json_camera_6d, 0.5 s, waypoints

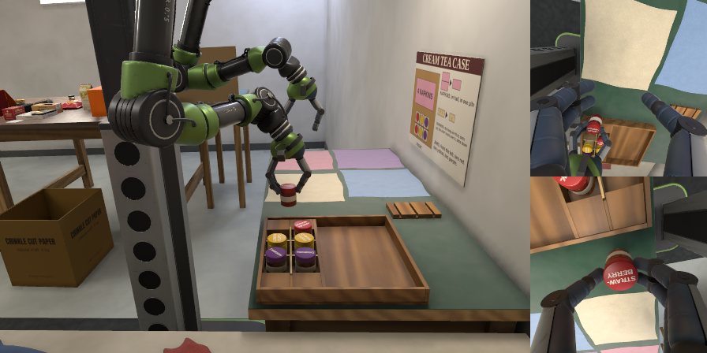R 64 30 995, 5 93 36, -98 -2 18, 36, tips 0 -26 145, 12 27 147, -12 27 147. L 116 -155 1142, 5 93 35, 100 -5 1, 61, tips 0 40 145, 12 -39 146, -12 -39 146. Base. Camera 487, -5 -93 -35
{"right": {"position": [0.064, 0.030, 0.995], "rotation": [-0.174, 0.359, -0.917, -0.984, -0.017, 0.180], "gripper": 0.036, "thumb": [0.000, -0.026, 0.145], "index": [0.012, 0.027, 0.147], "middle": [-0.012, 0.027, 0.147]}, "left": {"position": [0.116, -0.155, 1.142], "rotation": [-0.029, -0.351, 0.936, 0.999, -0.053, 0.011], "gripper": 0.061, "thumb": [0.000, 0.040, 0.145], "index": [0.012, -0.039, 0.146], "middle": [-0.012, -0.039, 0.146]}, "base": [0.000, 0.000, 0.000]}

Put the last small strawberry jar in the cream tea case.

{"right": {"position": [0.033, 0.071, 0.888], "rotation": [-0.653, 0.295, -0.698, -0.756, -0.200, 0.623], "gripper": 0.021, "thumb": [0.000, -0.013, 0.141], "index": [0.012, 0.017, 0.144], "middle": [-0.012, 0.017, 0.144]}, "left": {"position": [0.116, -0.155, 1.142], "rotation": [-0.029, -0.351, 0.936, 0.999, -0.053, 0.011], "gripper": 0.061, "thumb": [0.000, 0.040, 0.145], "index": [0.012, -0.039, 0.146], "middle": [-0.012, -0.039, 0.146]}, "base": [0.000, 0.000, 0.000]}
